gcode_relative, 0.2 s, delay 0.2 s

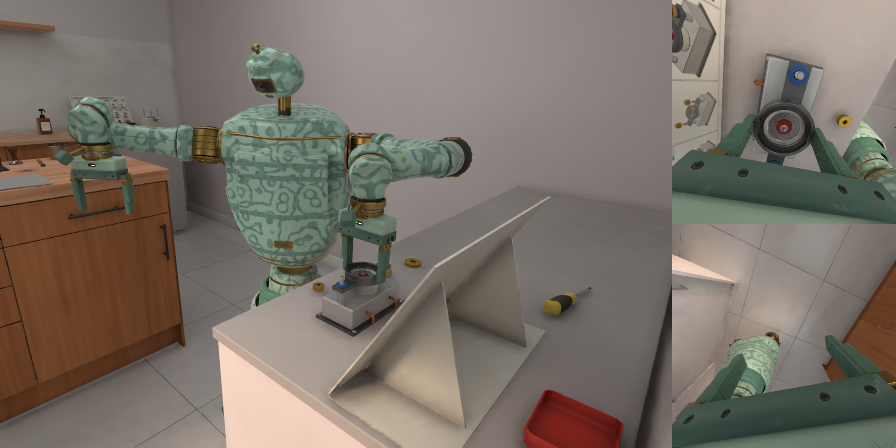R 431 -372 153, 0 0 -100, 0 -100 0, 110. L 559 260 92, 0 -1 -100, -58 -81 1, 76. Base. Camera 1318 274 447, -94 -9 -32, -10 99 2

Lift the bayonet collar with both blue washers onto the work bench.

T2 G91 G1 X0.6 Y-0.9 Z19.6 A0.0 B0.0 C0.0 S68.7
